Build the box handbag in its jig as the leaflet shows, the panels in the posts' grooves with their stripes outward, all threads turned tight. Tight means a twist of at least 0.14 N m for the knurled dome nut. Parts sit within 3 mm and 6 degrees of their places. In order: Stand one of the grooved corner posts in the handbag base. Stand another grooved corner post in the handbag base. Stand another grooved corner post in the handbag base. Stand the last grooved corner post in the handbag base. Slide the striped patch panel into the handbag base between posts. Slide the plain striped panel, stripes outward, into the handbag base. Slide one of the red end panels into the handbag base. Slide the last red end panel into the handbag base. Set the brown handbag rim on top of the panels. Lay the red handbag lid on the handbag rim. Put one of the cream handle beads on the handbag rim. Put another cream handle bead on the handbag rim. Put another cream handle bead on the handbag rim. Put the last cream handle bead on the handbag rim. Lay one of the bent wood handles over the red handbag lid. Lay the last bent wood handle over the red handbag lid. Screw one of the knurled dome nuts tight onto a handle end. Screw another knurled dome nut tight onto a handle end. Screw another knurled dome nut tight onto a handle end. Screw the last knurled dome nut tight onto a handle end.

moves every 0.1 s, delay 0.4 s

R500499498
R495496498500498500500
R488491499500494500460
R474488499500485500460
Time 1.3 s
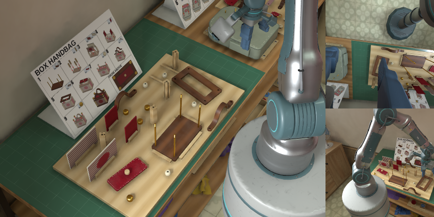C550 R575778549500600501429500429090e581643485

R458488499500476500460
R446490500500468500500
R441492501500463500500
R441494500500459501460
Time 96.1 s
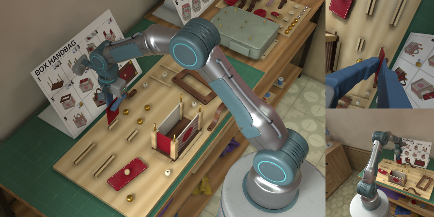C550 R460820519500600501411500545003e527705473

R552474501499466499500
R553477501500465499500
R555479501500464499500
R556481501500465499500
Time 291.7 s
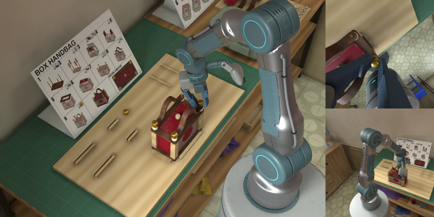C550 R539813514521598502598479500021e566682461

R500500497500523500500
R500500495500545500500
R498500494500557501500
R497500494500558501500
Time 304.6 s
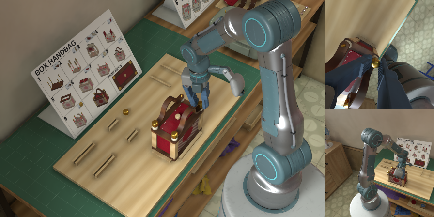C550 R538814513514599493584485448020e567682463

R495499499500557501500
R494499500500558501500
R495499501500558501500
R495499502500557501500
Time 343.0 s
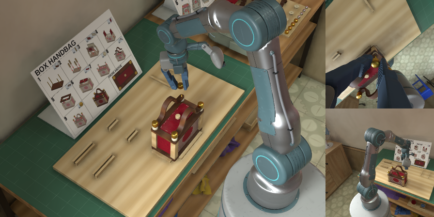C550 R522805526517599500599483498020e560685467

R501503499
R501502499
hold
hold
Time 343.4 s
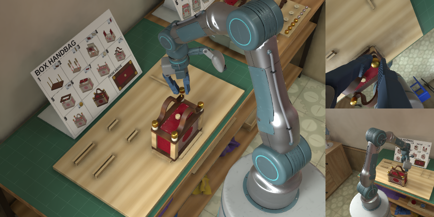C550 R523810526517599500599483499020e559686468

hold
hold
hold
R500501499501499498500
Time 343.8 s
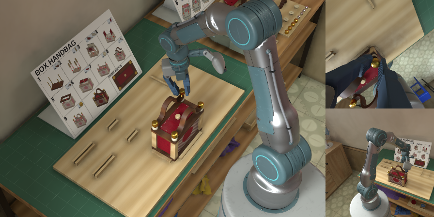C550 R523811526517599500599483499020e558687469

R499503499501499496500
R499505499501500496500
R500504499
R501504499
R501504499
hold
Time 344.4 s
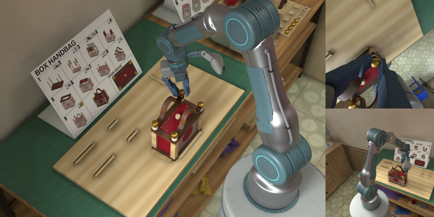C550 R522812526521598501598479500020e556688470

hold
hold
R500501497500522500500
R499501495500544500500
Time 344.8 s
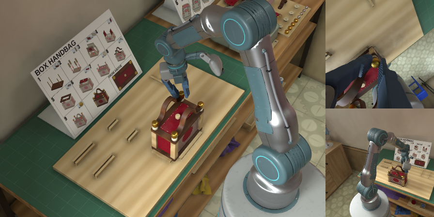C550 R523814526521598502598479499020e556688470

R498501494500557500500
R497501494500558500500
R496501495500559501500
R496501496500559501500
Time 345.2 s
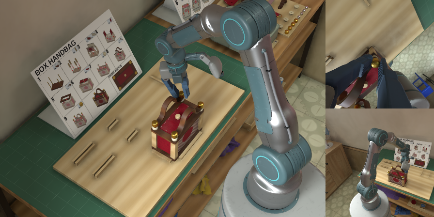C550 R522814525520598496594479472020e555689472

R495501497500558501500
R494501498500558500500
R494500499500558501500
R494500501500558501500
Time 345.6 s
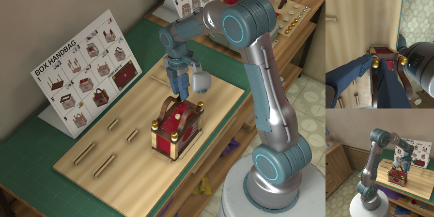C550 R521814523510598482545480413020e557690475

R495500502501559501500
R495500503501559500500
R496500504501558501500
R497500505500558501500
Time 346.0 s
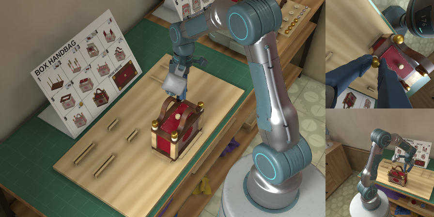C550 R518814523494598480469479407020e561688475

R498500505501558501500
R500500505501558500500
R501500505501556501500
R502500505500554501500
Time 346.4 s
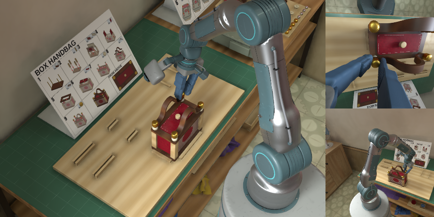C550 R517814525481598491411479459020e565686471

R503500504500550501500
R503500504501548500500
R504501503501546500500
R504501502501546500500
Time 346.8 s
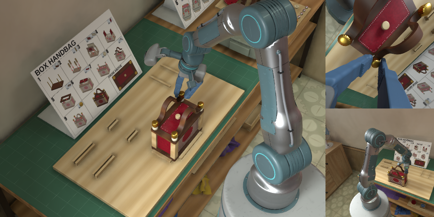C550 R517814527480598508408479533020e566683466

R505501502500545501500
R504500501501532501500
R502500500501515500500
hold
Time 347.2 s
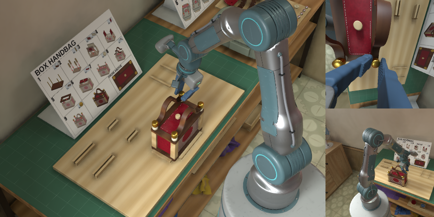C550 R518814529489598519448478582020e565683463

hold
R500501499500499500510
R500501499500499500505
hold
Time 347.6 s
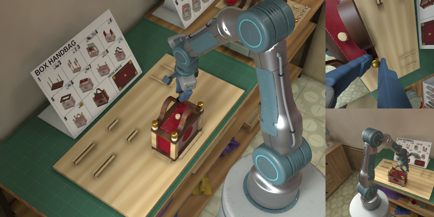C550 R519814529494598521474478594020e564683463

R501500499
hold
R500497499498494499500
R499495499496486498500
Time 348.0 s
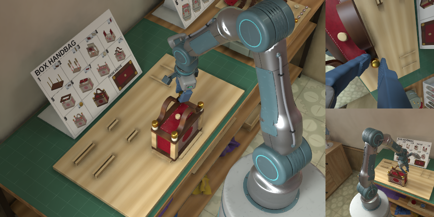C550 R518814529494598521473478594025e564683463

R497494498496471498500
R496494496498456499500
R496496495499447500500
R496497495500444500500
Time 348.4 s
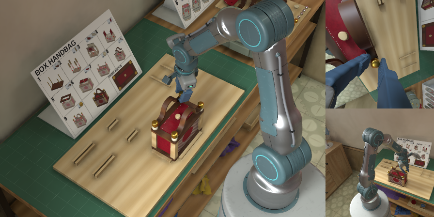C550 R518814529494598518465481592025e564683464

R497499494500443500500
R498499493500441500500
R500499492499441500500
R501499492499440500500
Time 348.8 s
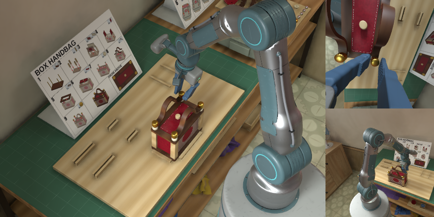C550 R517812528486599509415484550025e565683465

R503499492499440500500
R505499493499440500500
R506499494500441500500
R506499495500441500500
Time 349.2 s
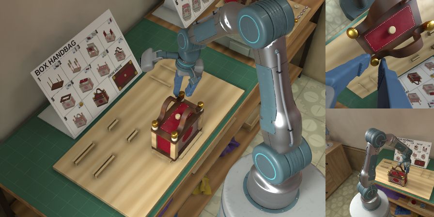C550 R516812525485599496405485472025e564685468

R507499496500441499500
R508499498499441499500
R507499499499441499500
R507499500500440499500
